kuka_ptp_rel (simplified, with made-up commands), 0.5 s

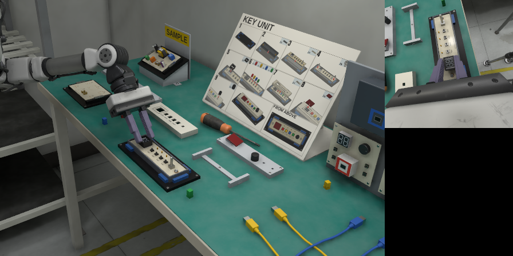R joints -80 59 98 134 93 72 38, 565 -115 47, 0 -67 -74, -100 0 0, 25. Torso joints 640. Base. Camera 101 -936 602, 52 70 -49, 81 -59 2

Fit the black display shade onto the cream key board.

PTP_REL {A1 0.16, A2 -0.11, A3 0.38, A4 -0.76, A5 -0.45, A6 0.03, A7 0.85}
GRIP(34.9)
